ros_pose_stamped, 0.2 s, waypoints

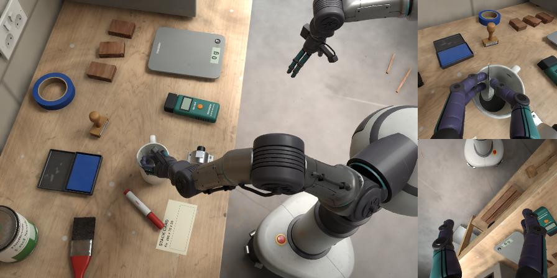R 325 10 1079, 0 0 -100, 0 100 0, 83, tips 0 -50 96, 8 49 97, -8 49 97. L 372 454 995, 79 19 -59, 20 -98 -5, 3, tips 0 8 95, 8 -6 97, -8 -6 97. Camera 19 583 1848, 33 -29 -90, -60 -80 4
right_pose: {position: {x: 0.3255, y: 0.0104, z: 1.0787}, orientation: {x: 0.000, y: 1.000, z: 0.000, w: 0.001}}
right_gripper: {position: 0.0832}
right_thumb: {thumb_x: 0.0000, thumb_y: -0.0498, thumb_z: 0.0961}
right_index: {index_x: 0.0076, index_y: 0.0490, index_z: 0.0969}
right_middle: {middle_x: -0.0076, middle_y: 0.0490, middle_z: 0.0969}
left_pose: {position: {x: 0.3724, y: 0.4537, z: 0.9947}, orientation: {x: -0.887, y: -0.079, z: -0.450, w: 0.070}}
left_gripper: {position: 0.0029}
left_thumb: {thumb_x: 0.0000, thumb_y: 0.0082, thumb_z: 0.0953}
left_index: {index_x: 0.0076, index_y: -0.0058, index_z: 0.0967}
left_middle: {middle_x: -0.0076, middle_y: -0.0061, middle_z: 0.0966}

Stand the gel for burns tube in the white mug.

right_pose: {position: {x: 0.3256, y: 0.0100, z: 1.0786}, orientation: {x: 0.000, y: 1.000, z: 0.000, w: 0.001}}
left_pose: {position: {x: 0.3726, y: 0.4529, z: 0.9877}, orientation: {x: -0.887, y: -0.079, z: -0.450, w: 0.069}}
left_gripper: {position: 0.0000}
left_thumb: {thumb_x: 0.0000, thumb_y: -0.0068, thumb_z: 0.0868}
left_index: {index_x: 0.0076, index_y: 0.0061, index_z: 0.0908}
left_middle: {middle_x: -0.0076, middle_y: 0.0069, middle_z: 0.0897}
